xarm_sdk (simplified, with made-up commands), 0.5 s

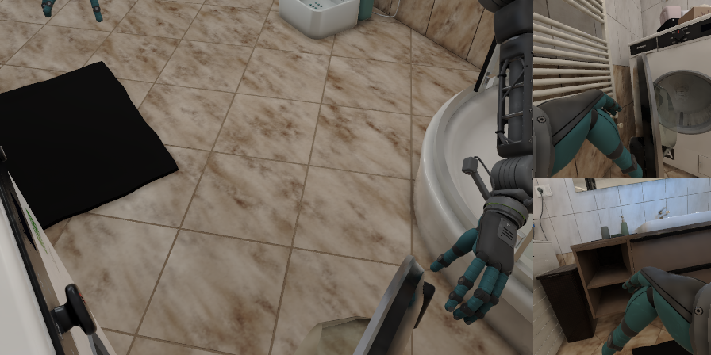R 185 -404 647, 71 26 -65, 53 -81 25, 96, tips 15 -12 123, 21 106 124, 4 106 125, -13 107 122. L 499 562 549, 53 -42 -74, -85 -27 -46, 96, tips 15 12 123, 21 -106 124, 4 -106 125, -13 -107 122. Camera 960 466 1207, -62 -29 -73, -41 91 -1
right.set_servo_cartesian([184.6, -404.2, 647.2, 158.8, -45.6, 48.9])
right.set_gripper_position(850)
right.move_thumb(14.9, -12.0, 123.1)
right.move_index(21.1, 105.6, 124.2)
right.move_middle(3.9, 106.3, 125.3)
right.move_ring(-12.6, 106.7, 121.6)
left.set_servo_cartesian([499.2, 561.9, 549.4, -148.1, -29.8, -89.6])
left.set_gripper_position(850)
left.move_thumb(15.1, 12.0, 123.1)
left.move_index(21.1, -105.7, 124.2)
left.move_middle(4.0, -106.2, 125.3)
left.move_ring(-12.6, -106.9, 121.5)

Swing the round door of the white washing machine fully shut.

right.set_servo_cartesian([184.2, -404.0, 647.1, 158.8, -45.6, 48.9])
left.set_servo_cartesian([502.8, 560.4, 546.2, -148.2, -29.7, -89.3])
